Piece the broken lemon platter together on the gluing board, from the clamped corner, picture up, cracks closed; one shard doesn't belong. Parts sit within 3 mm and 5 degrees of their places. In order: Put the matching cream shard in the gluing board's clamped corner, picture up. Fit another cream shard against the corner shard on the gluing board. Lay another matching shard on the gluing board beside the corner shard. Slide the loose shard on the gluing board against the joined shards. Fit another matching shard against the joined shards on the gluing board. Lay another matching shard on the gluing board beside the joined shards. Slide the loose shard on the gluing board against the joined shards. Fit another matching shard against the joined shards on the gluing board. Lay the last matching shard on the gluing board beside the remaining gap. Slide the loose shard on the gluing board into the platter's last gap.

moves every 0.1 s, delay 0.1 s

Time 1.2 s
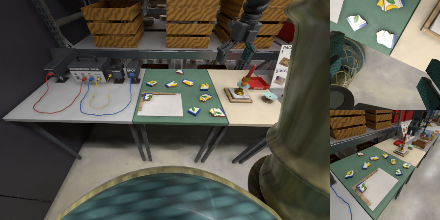C548 R578563384500600500599500515112e522457288

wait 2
R498501503500501500500
R496504507499502499500e501502506
R494507511499504498500e502503510
R492511515499505498500e501505513
R489513520499506498500e502507517
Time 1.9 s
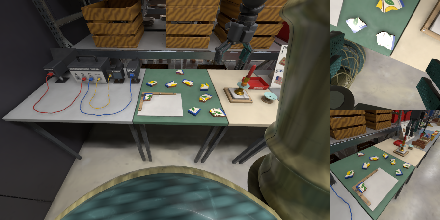C548 R576564387501600499599499512112e522458291

R486516524499507498500e503509520
R483519527499508497500e503510523
R481522530499510497500e503511526
R477525531500511497500e503513527
R474528533500512497500e504515528
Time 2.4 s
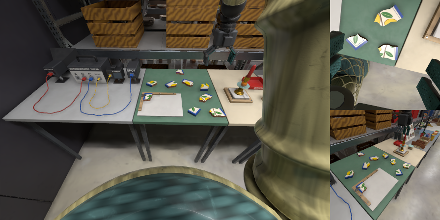C548 R568574401506600496600494497112e523463303

R472530534501512498500e505517530
R470532534502513499500e505519530
R468534533502514499500e505520530
R466534532502514499500e505521531
R465534531503514500500e505522530
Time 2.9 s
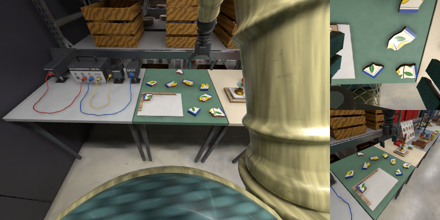C548 R552591419509599495595490472112e525473320

R464535529503515500500e506523528
R464534527503515501500e506524527
R466532525503514502500e506523525
R467530523503514502500e506522523
R469528520503514503500e506521521
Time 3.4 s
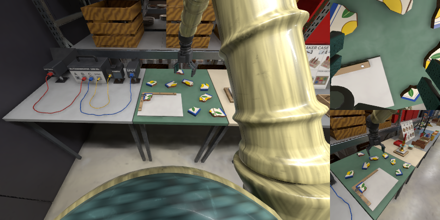C548 R533610435507600496584492446112e527487336

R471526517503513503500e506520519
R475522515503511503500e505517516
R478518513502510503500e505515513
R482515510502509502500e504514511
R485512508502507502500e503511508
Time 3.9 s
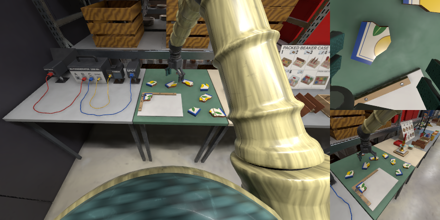C548 R518624444502600498569497428112e529498346

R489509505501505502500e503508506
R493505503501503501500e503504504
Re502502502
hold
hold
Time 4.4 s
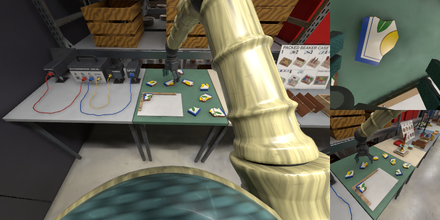C548 R512628447500600500562500422112e530502349

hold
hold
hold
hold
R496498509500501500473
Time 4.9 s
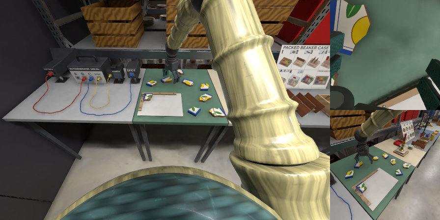C548 R512628447500600500562500422112e530502349

R492497519
R488497528499501500500
R486497533500502500500
R488502527
R492507518500501501500
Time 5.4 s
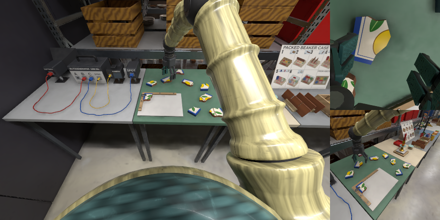C548 R508626458500600499561499420085e528511354

R496506509
R499502503501500500500
hold
hold
hold
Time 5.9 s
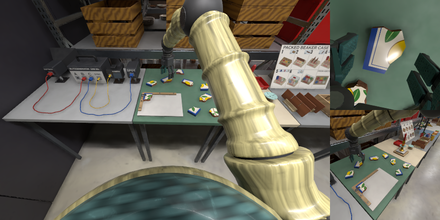C547 R506628463500600500560500420085e527518357

hold
R500513500
R500525499
R501525500
R501515500500500500464
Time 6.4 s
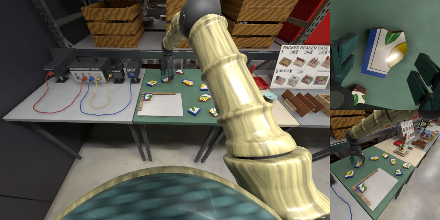C547 R506634463500600500560500420085e527520359

R500505499
hold
hold
hold
hold
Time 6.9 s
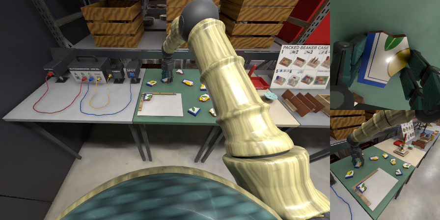C548 R506638463500600500560500420063e526522360

R500498500
R499487500
R498474496500499500500
R491467481500495500500
R484470464500490500500
R478481452500484500500
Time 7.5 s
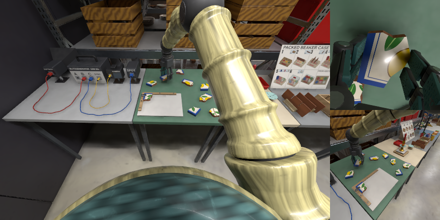C548 R503628458500600500564500424063e526515356

R476493445500480500500
R475500442499478500500
R475500443499478500500
R474499443499479500500e499472477
R474499442499479500500e499474477
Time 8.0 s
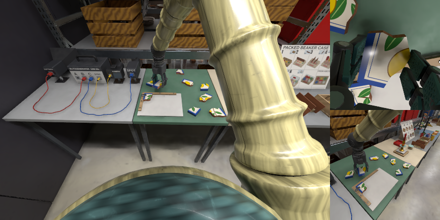C548 R490625428500600501588501453063e523493340

R475499443499478500500e498477477
R475500443499478500500e497480478
R475500444499480500500e496482479
R476501447499484500500e494485481
R481506459499489500500
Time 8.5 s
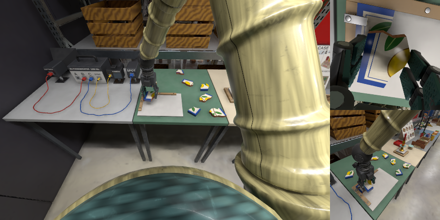C548 R476625396500600501600500491063e520481327

R488511473499495500500
R494509487
hold
hold
hold
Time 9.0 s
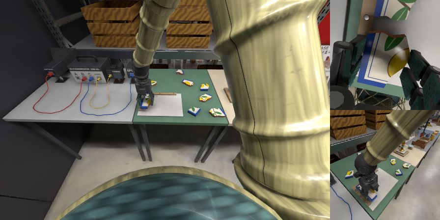C548 R472628386500600500600500498063e517479323

R502511506500499501500
R504521511
R503519510500499501500
R499510505
R496503503
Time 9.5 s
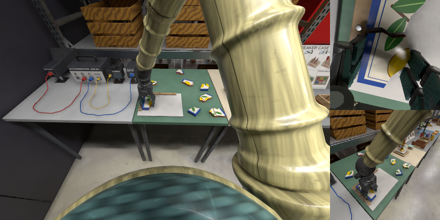C548 R473635390499600499600501499063e517483328

R495501504
R497501504
hold
R498501502
hold
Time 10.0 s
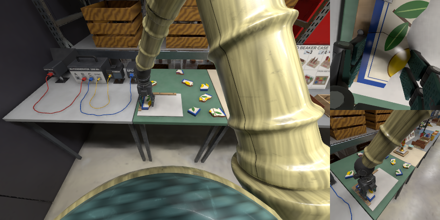C547 R471636391499600500600501499063e516485330

R498502502500500500511
hold
hold
hold
R501498499
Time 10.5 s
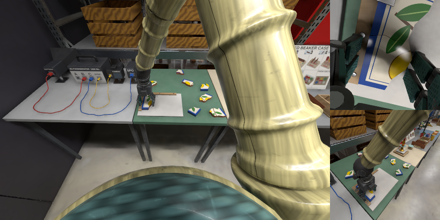C548 R471636391499600500600501499074e516485330

R502490498
R504481497
R515476496500499500500
R528476494500498500500
R544485491500497500500
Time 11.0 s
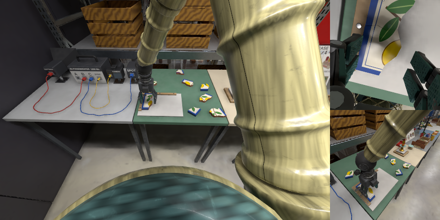C547 R476628390499600500600501500074e520480326

R557494489500496499527
R562499488500495499500
R563500488500495500500e547489496
R563500488500495500500e549490495
R563500487499494499500
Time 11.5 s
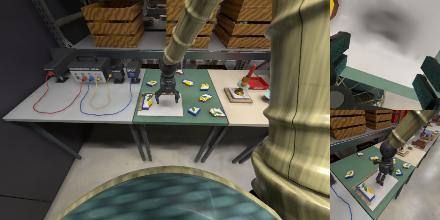C548 R508625384498600501600502509101e542471322

R562500488499494499500
R561500488500494499500
R562500488500495499500
R563499488500495499500
R562499488500494499500e544497485
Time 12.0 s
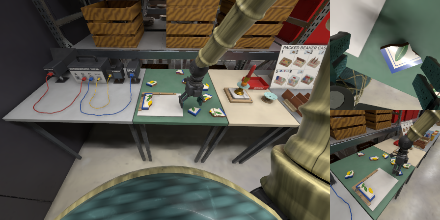C548 R543625377498600500598502520101e568468317

R563500488500495498500e545499484
R563500489500496498500e543500482
R559501489500496499500e539502483
R547506491e529504490
R533511494500499499500
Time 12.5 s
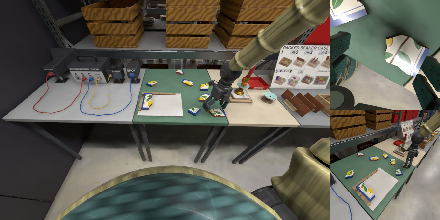C547 R576626371499600500596501529101e594468308

R517508498
hold
R500499500
hold
R501502501
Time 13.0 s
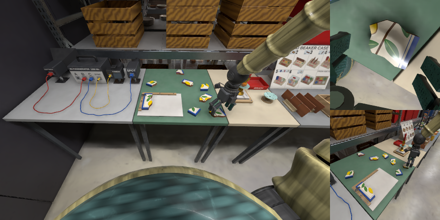C547 R583629370500600500596500529101e600469307

R504513500500500499500
R507524499
R505522499
R502514500500500500464
R499505499
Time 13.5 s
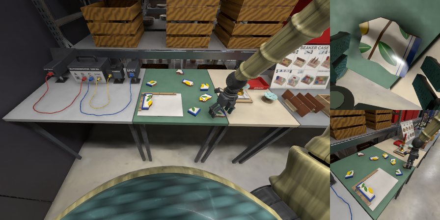C548 R585638369500600500596500529101e598473313

hold
R499500500
R500498500
R499487501
R495474502500499500500
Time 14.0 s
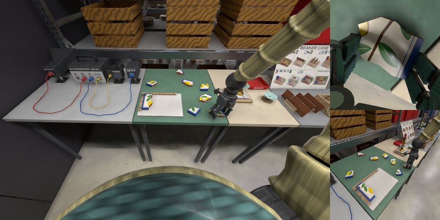C548 R585638369500600500596500529078e598474315

R479469507500494500500
R462472513500489500500
R449485519500483499500
R443496522500477500500e484508520
R441500523500475501500e489513525
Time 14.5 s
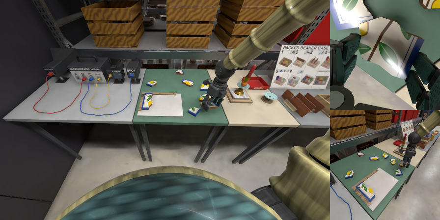C547 R567625376502600500587499549078e593469310

R442500523500474501500e488514526
R441500523500474501500e485515526
R440500523500474501500e484517527
R440500523500473501500e483518527
R441500523501473501500e482519527
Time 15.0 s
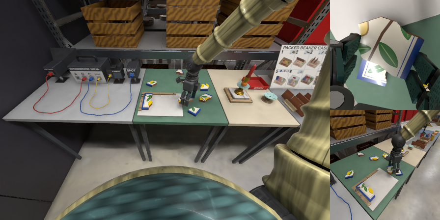C548 R534625389502600499553500585078e583476325

R441500523501474501500
R441500523500474501500
R441502522500477501500
R446504521500482501500
R459509516501489501500
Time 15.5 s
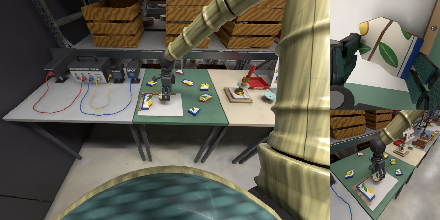C548 R501626401501600499509500600078e570488340

R475514510501495501500
R488510504
hold
hold
R501499500
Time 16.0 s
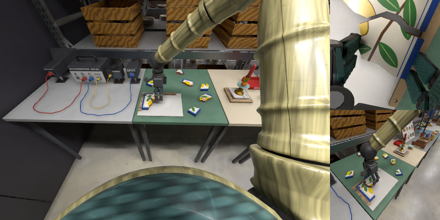C548 R492630405501600500501500600078e561494346

hold
R500500500
hold
R500500500501500500500
R501504501
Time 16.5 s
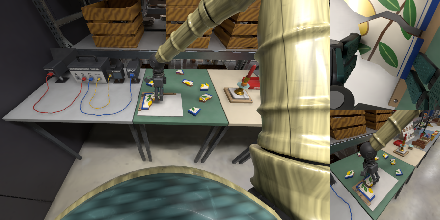C548 R492631405501600500502500600078e561494346

R500509500
R499512500
R498511501
R496506502
R493502504e499506505
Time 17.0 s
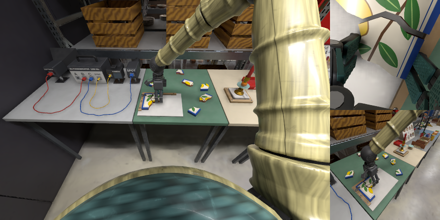C548 R491636405501600501502499600078e559496348

R494500504e499505504
R497500503e498502501
Re498501500
hold
hold
R499501502501500500512
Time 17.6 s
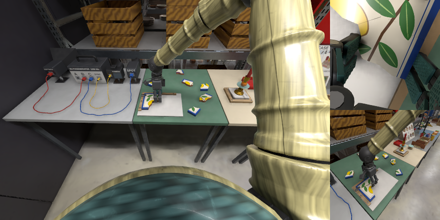C547 R489636406501600501502499600078e558498349

hold
hold
hold
R501494499
R502485499
